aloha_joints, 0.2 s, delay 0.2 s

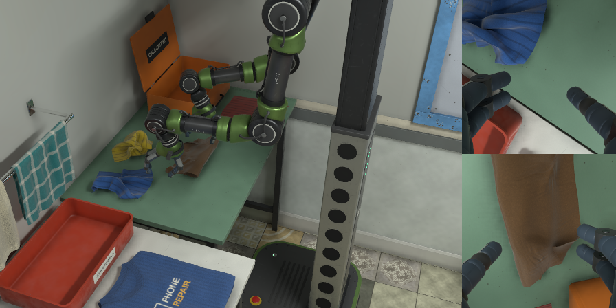R joints -25 11 71 13 -111 26, 451 -34 96, 15 0 -99, 99 0 15, 80, tips 0 -49 145, 12 48 147, -12 48 147. L joints 8 0 91 11 -109 11, 480 249 132, 37 0 -93, -87 -34 -35, 59, tips 0 39 146, 12 -38 146, -12 -38 146. Torso joints 829. Base. Camera -278 1647 1401, 27 -75 -60, -94 -34 1
[0.136, -0.002, 1.592, 0.190, -1.894, 0.195, 0.47, 0.000, 0.039, 0.146, 0.012, -0.038, 0.146, -0.012, -0.038, 0.146, -0.431, 0.198, 1.240, 0.232, -1.929, 0.457, 0.63, 0.000, -0.049, 0.145, 0.012, 0.048, 0.147, -0.012, 0.048, 0.147, 0.829, 0.000, 0.000, 0.000]

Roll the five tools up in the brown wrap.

[0.143, -0.004, 1.596, 0.189, -1.893, 0.191, 0.48, 0.000, 0.039, 0.146, 0.012, -0.038, 0.146, -0.012, -0.038, 0.146, -0.456, 0.196, 1.248, 0.247, -1.930, 0.483, 0.65, 0.000, -0.049, 0.145, 0.012, 0.048, 0.147, -0.012, 0.048, 0.147, 0.829, 0.000, 0.000, 0.000]
